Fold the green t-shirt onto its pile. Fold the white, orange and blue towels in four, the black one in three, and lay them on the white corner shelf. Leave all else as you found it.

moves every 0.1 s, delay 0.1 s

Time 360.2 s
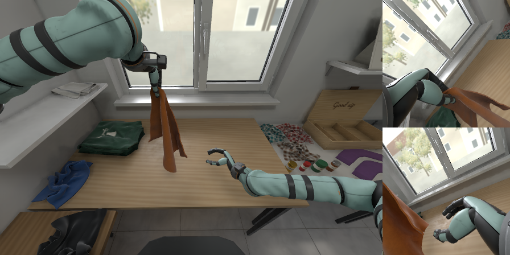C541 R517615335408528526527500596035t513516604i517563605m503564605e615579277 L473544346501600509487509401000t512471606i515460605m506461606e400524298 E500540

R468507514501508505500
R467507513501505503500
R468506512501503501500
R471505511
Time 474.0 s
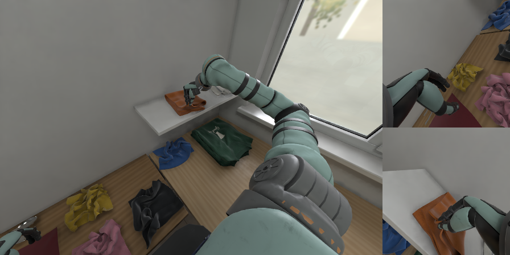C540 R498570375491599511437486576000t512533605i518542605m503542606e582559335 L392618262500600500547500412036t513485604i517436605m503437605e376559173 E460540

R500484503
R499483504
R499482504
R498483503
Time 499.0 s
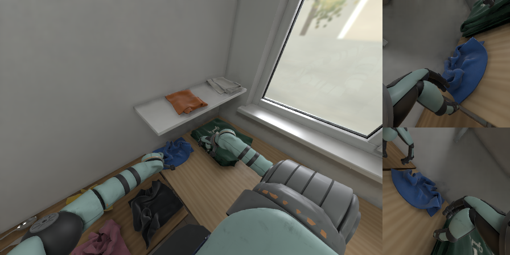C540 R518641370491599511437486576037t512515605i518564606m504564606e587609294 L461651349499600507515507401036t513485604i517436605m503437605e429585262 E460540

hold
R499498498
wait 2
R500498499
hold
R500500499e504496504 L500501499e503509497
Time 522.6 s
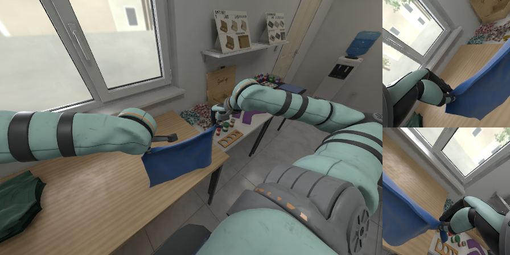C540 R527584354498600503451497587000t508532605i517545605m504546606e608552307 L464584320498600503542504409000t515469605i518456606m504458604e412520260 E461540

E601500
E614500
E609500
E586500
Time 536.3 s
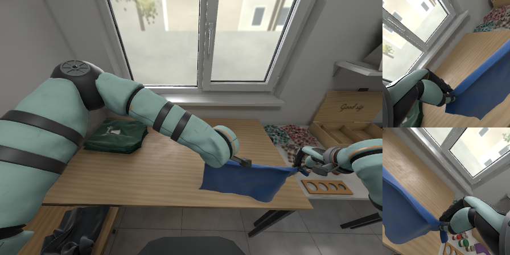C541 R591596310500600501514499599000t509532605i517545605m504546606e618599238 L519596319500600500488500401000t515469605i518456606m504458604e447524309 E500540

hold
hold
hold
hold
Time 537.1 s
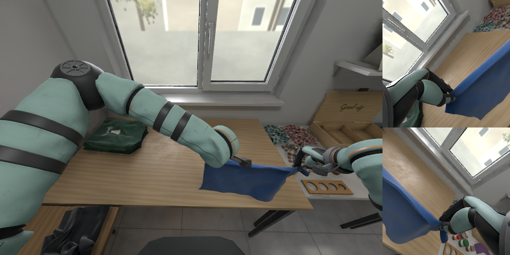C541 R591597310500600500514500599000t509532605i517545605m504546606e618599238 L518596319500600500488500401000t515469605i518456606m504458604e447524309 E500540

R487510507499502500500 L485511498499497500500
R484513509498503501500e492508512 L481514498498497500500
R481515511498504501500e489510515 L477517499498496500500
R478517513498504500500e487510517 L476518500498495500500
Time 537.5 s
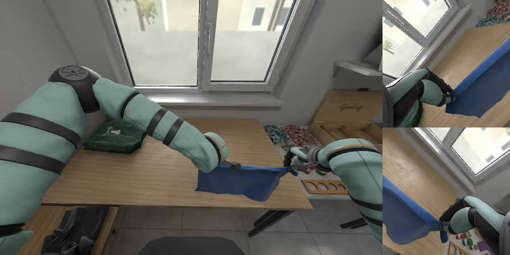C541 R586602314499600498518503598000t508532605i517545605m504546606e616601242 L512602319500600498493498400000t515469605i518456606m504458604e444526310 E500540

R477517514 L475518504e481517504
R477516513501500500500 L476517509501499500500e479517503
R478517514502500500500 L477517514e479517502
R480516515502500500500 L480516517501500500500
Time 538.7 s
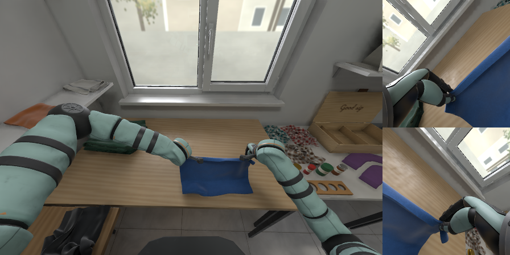C541 R566627343501600506521494598000t508532605i517545605m504546606e598612258 L492627345499600506497506400000t515469605i518456606m504458604e425548312 E500540

R498514527506500499500 L497514527505500499500e505514501
R498514527506500499500 L497514527505500500500e507513501
R498514527505500499500 L498514527505500500500e506516500
R499512525505500499500 L498512526505500499500e507515500
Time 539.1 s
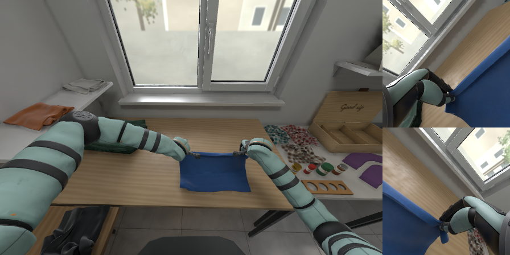C541 R565633355503599512520487597000t508532605i517545605m504546606e596612264 L490633357500599513497513401000t515469605i518455606m504458604e427554312 E500540

R500507515504500500500 L499507515504500499500
hold
R500498499
hold
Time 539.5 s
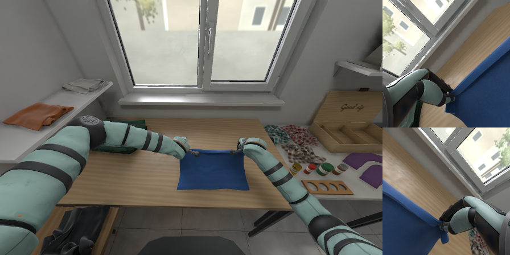C541 R565636361503599516520484597000t508532605i517545605m504546606e594611267 L490636363500599517497517401000t514469605i518455606m504458604e429557312 E500540

hold
hold
R500500501 L499500502
R500506511502500500500 L499506511502500500500
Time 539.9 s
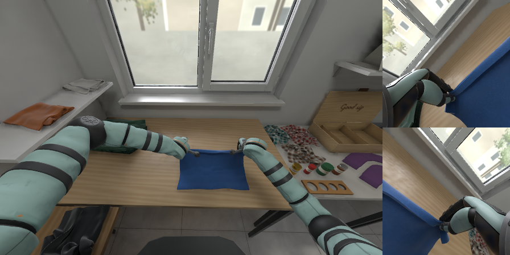C541 R565636361503599516520483596000t508532605i517545605m504546606e594611267 L490636363500599517497517401000t514469605i518455606m504458604e429558312 E500540

R499512521504500499500 L499513521504500500500
R499516525505500499500 L499517525505500500500
R500518525505500499500 L499518526505501500500
R501518524505500499500 L500518525505500500500e519520496
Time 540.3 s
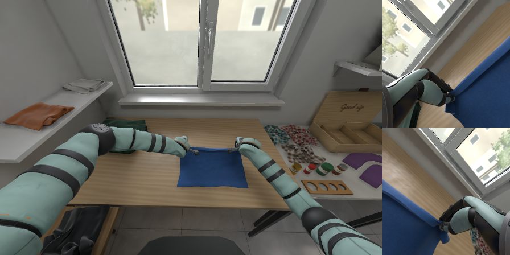C541 R565643371504598521520478596000t508532605i517545605m504546606e591610271 L491643373500598522497522402000t514469605i518455606m504457604e433564311 E500540

R500518523505500499500 L500518523505500499500e521520495
R500516521505500499500 L500516521505500499500e521521494
R500514517504500499500 L499515517505500500500e521521493
R501511513503500499500 L499512513
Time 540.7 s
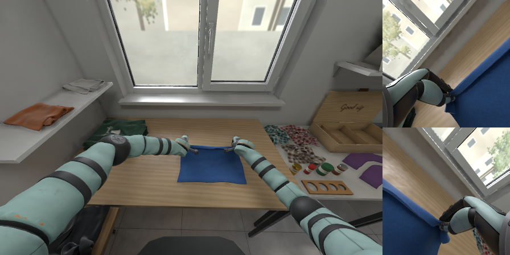C541 R565652381506596527520472594000t508532605i517545605m504546606e586608277 L491651383501596528497528404000t514469605i518455606m503457604e441572309 E500540

R500508509503500500500 L499507509503500500500
R500504504 L499503504
hold
hold
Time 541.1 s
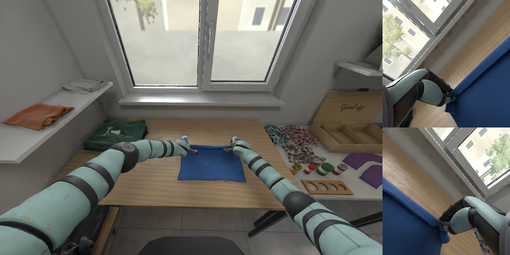C541 R566655385506595530520469593000t508532605i517545605m504546606e582607280 L491655387501595531497531405000t514469605i518455606m503457604e447578307 E500540

hold
hold
R499494497 L499494497501500500500
R499490494501499499500 L499490494
R500486490503499499500 L498486490502500500500
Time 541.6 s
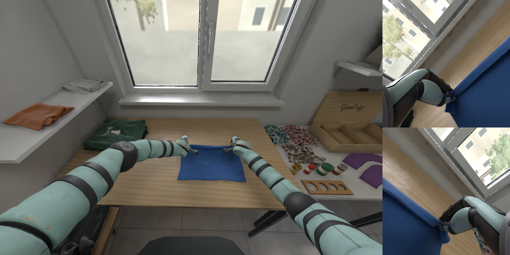C541 R565654384506595530519469593000t508532605i517545605m504546606e583608280 L491654387500595532497532405000t514469605i518455606m503457604e446578307 E500540

R500483487504499500500 L498484487503500500500
R499482483504499500500 L498483483504500500500
R499482480504498499500e514504484 L498482480505500500500
R499485478504498499500e515504482 L498485477504500500500
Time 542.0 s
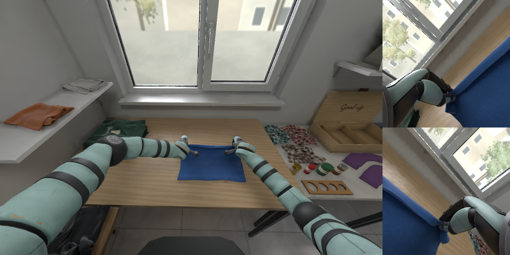C541 R565647378506593536517464592000t509532605i517545605m504546606e587610274 L491647381501593537497537407000t514468605i518455606m503457604e439573309 E500540

R499489476504498500500 L498489476504500499500e484495500
R499492474504498500500 L498492474504500499500e487499499
R499494473504498499500 L498495473504500500500e489503498
R499498473504499499500 L498499473504500500500e491507497
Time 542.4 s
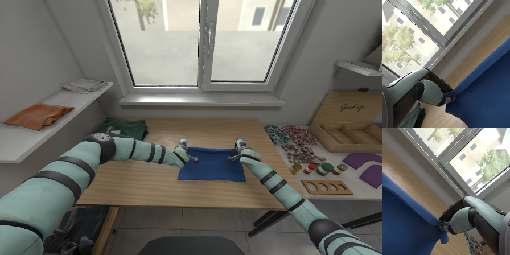C541 R565643368506591542514458590000t509533604i517545605m504546606e593613264 L490643370502590543497543410000t514468605i518455606m503457604e431571309 E500540

R499502473504499500500 L498502473504500500500
R499505474504498500500 L499504474504500500500
R499508475504498499500 L499508475504500500500
R499511476504498499500 L499512477504500500500e499517493
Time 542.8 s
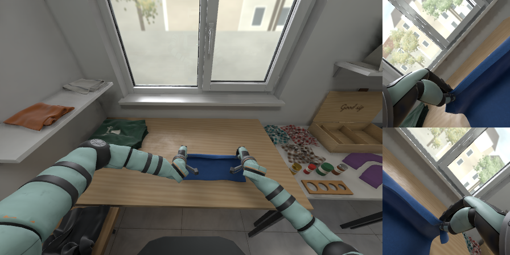C541 R565644357505588547512453587000t509533604i517545605m504546606e596616253 L490644359502588548497548412000t514468605i518455606m503457604e427575308 E500540

R499514477504498499500 L498515478504500500500e501518493
R500517479504499499500 L499516479504500500500
R500518482504499500500 L499518481504500500500
R499517485504498500500 L498517485504500500500e498526485
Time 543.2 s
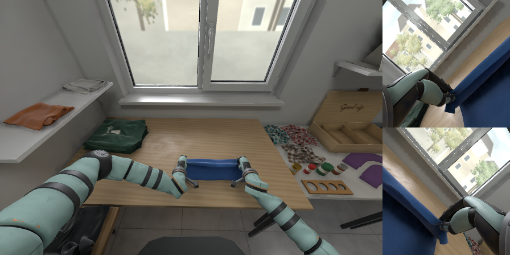C541 R564651348506585552509447584000t509533604i517545605m504546606e595619241 L490651350502585553497553415000t514468605i518455606m503457604e426584304 E500540

R499515487503498499500 L498515488503500500500
R499512491502499500500 L498512491502500500500
R500509494502500500500e496502494 L499509494502500500500e501513491
R500504497 L499504497
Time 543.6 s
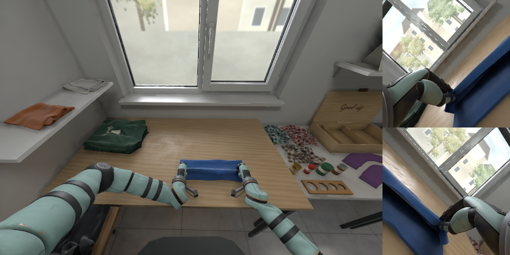C541 R564658344504583556507444582000t509533604i517545605m504546606e593621235 L490658346502582557497557418000t514468605i518455606m503457604e426593299 E500540

hold
L499499499
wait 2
R500497499t505511496i500496498m499499498 L499498499t500488495i499509496m500498499
Rt504495499i500509500m499510499 L499497499t499504499i499494499m500487501
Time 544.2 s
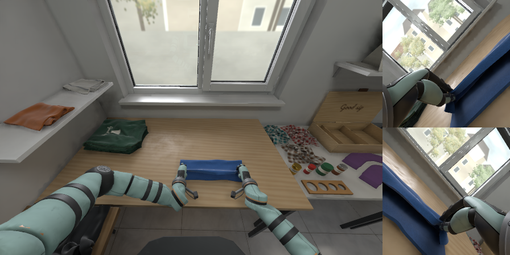C541 R564659343505582557507443582000t509533604i517545605m504546606e592621234 L489659345502582557497557418000t514468605i518455606m503457604e426595297 E500540

R500497498t504483500i500517500m499513499 L499496499t498516500i499485500m500485501
R499496497t504481501i500518500m500516500 L499497498t498518500i499482499m500483501
R499496495i500512500m500510500 L499497495
R499497493t500494500i500504500 L499497492t500506500i500494499
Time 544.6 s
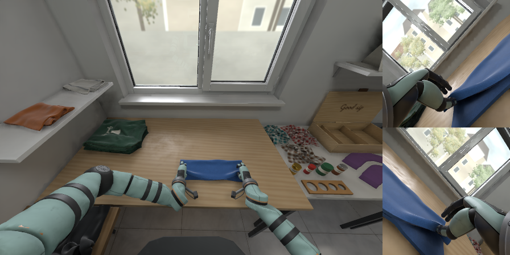C541 R564658343505582557507443582026t513521605i517560605m503559605e593621233 L489658345502582557497557418025t513480605i518442606m503442605e425595297 E500540

R499497491 L500497491
R499496489 L500496489
R499496488 L499496488
R498497487 L499497488
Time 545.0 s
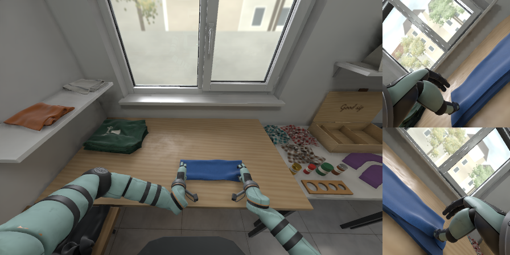C541 R564657339505582557507443582036t513515605i518564605m503564605e593621230 L489657341502582557497557418037t513486605i518436605m503436605e424596296 E500540

R498497487 L499498486t500499500e498503497
R498497485 L499497485
R498496484 L499497485
R499496485 L499496485
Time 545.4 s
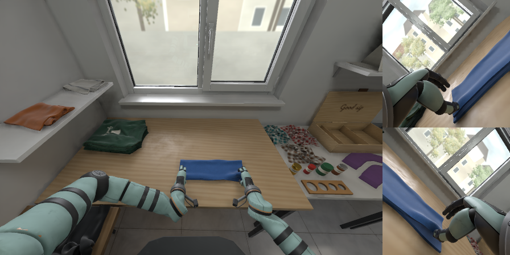C541 R563657333505582557507443582036t513515605i518564605m503564605e593620225 L489656336502582557497557418037t513485605i518436605m503436605e422598295 E500540

R499491490498498500500 L499491489498501500500
R499485495495496500500 L498485495495502500500
R499479497492493500500e533481516 L495480498491502500500e487480511
R499475498489491500500 L493476498489503501500
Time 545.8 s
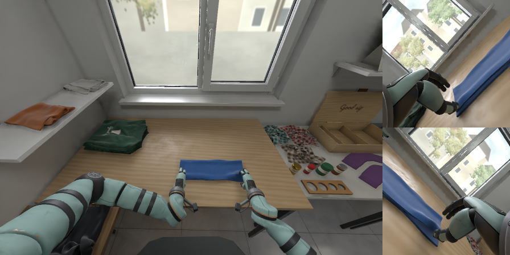C541 R563653329503584554505446584036t513515605i518564605m503564605e597618223 L489653331503584554496554416036t513485605i518436605m503436605e419597294 E500540

R498475500488489500500 L492475500489504501500
R496476502489488499500 L490476501490505501500
R493478504490488498500 L487478502490505501500e482466510
R492479507491488498500 L484480502490504501500e482464508
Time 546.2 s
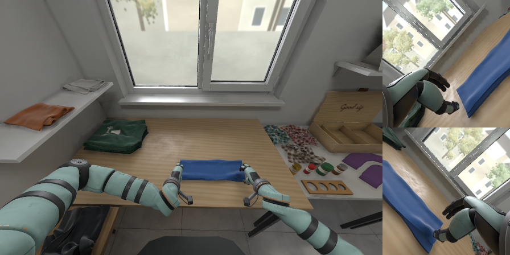C541 R562643329497592539491461592036t513515605i518564605m503564605e613605233 L485643331504592539490540409036t513485605i518436605m503436605e411585299 E500540

R491481510491488498500 L481482503491504501500
R490483511490488499500 L480483505491505502500
R491487510492490499500 L483487505492504501500
R494490509495493499500 L488491504495502500500
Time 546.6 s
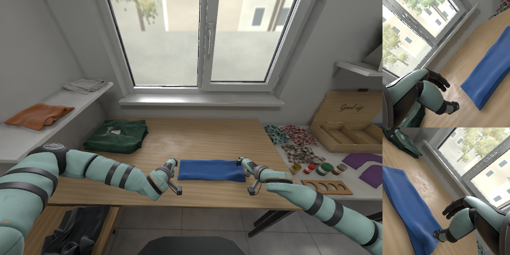C541 R558636332493597525473475593036t513515605i518564605m503564605e621593249 L477636332504597526482526405036t513485605i518436605m503436605e402570301 E500540

R497493504497496500500 L493495502498501500500
R499496500
hold
hold
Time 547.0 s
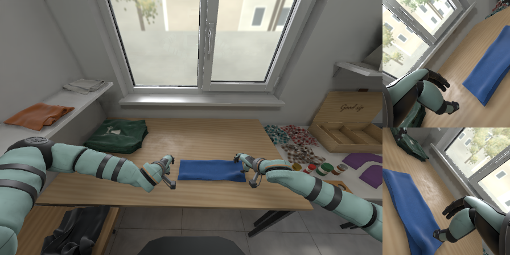C541 R557634334493598519466480592036t513515605i518564605m503564605e622588254 L474634333505598521480521404036t513485605i518436605m503436605e399565300 E500540

R496499501500498500500 L497497498499500501500
R491499503499494499500 L494496498
R486498504498491499500 L491495498498500500500
R483498505498489499500 L488494497498501500500e491488496
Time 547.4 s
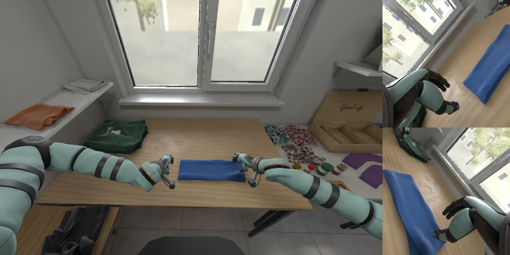C541 R555634335492598518462481590036t513515605i518564605m503564605e621588257 L473633333504598520480520404036t513485605i518436605m503436605e398564300 E500540

R479499506498486498500 L485492496498501500500e490485495
R475499506498484498500 L484492495497500500500
R473500507497484498500 L484492495497500501500
R472500508497484498500 L484491495497501501500
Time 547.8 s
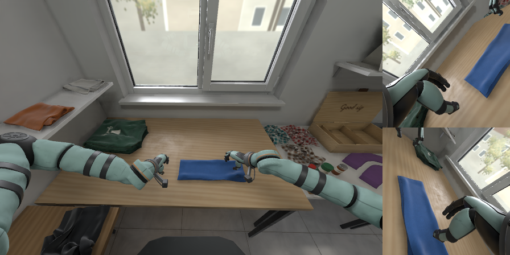C541 R546634338492599513444485581036t513515605i518564605m503564605e619585267 L467630331504599516479517404036t513485605i518436605m503436605e393558297 E500540

R472500507497484498500 L484491495497501501500
R471500507498484499500 L483491495497500501500
R468502508498484499500 L483491495497500500500
R467505507499484498500 L484491495497501500500
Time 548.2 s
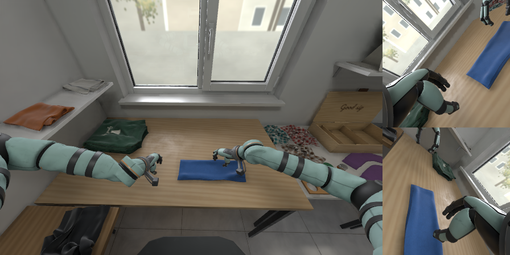C541 R533635342492599507425490565036t513515605i518564605m503564605e611583279 L460627329502599512478512403036t513485605i518436605m503436605e387552292 E500540

R465508507499483498500 L484491495497501501500
R464510508499484498500 L484491495497501501500
R464511508499484498500 L484492494497501501500
R465512506500484498500 L485492494497500501500
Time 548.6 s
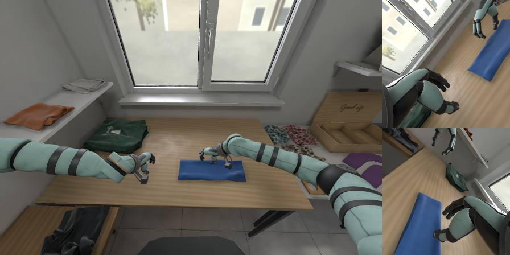C541 R518639346494600502410494544036t513515605i518564605m503564605e598584291 L453624328502600507477508403036t513485605i518436605m503436605e382547286 E500540

R466513506500485498500 L485492494e492486488
R466514507500486498500 L486493494498500501500
R466515506500487498500 L487493494497500501500
R468516505500489498500 L488494494498499500500
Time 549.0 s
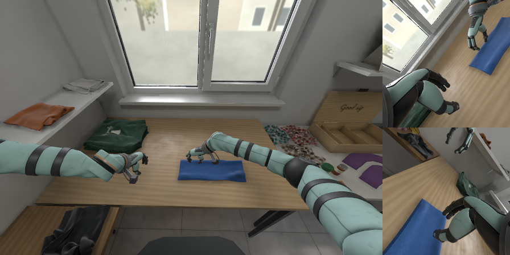C541 R502646349497600500402497521036t513515605i518564605m503564605e580587299 L446621325501600504477504403036t513485605i518436605m503436605e378541280 E500540

R473518502501491498500 L489495495498499500500
R480518500501493499500 L492495496498499501500
R488516500501495499500 L496496496
R494513499501497500500 L499497497
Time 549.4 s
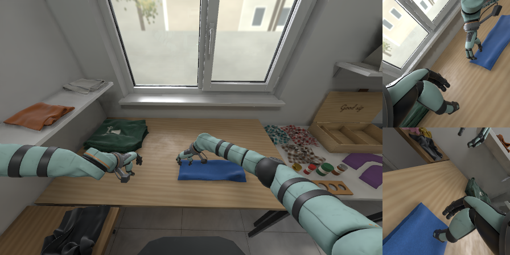C541 R490655351499600499400500506036t513515605i518564605m503564605e561590301 L441619323500600500478501403036t513485605i518436605m503436605e376538275 E500540

R498507499
L501498499
hold
hold
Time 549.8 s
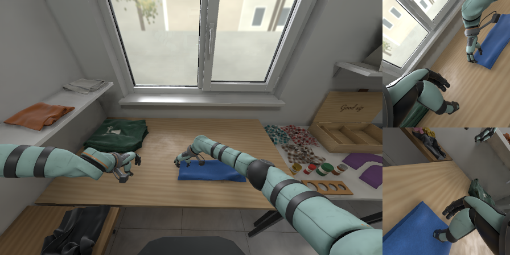C541 R488659351500600500400500503036t513515605i518564605m503564605e555592300 L440619323500600500478500402036t513485605i518436605m503436605e375538275 E500540

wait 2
R502498499 L502499499
L503499499
R502498499
hold
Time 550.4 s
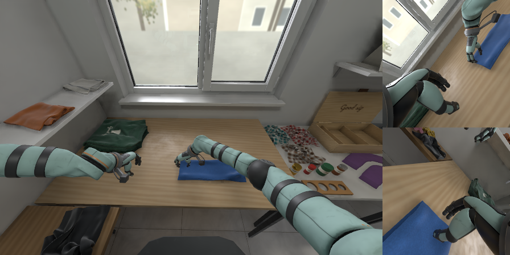C541 R488659351500600500400500504036t513515605i518564605m503564605e556592300 L440619323500600500478500402036t513485605i518436605m503436605e375538275 E500540

hold
R501501499
R501503499
R500506499
R500508498
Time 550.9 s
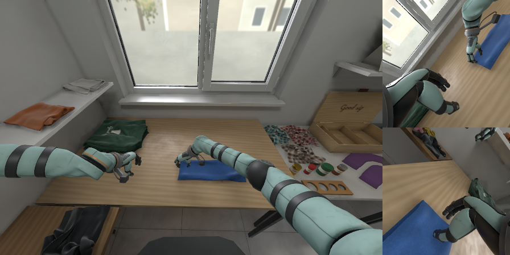C541 R488660351500600500400500504036t513515605i518564605m503564605e555592300 L440619323500600500478500402036t513485605i518436605m503436605e375538275 E500540

R501509498
R501509499
R501506499
R501504499
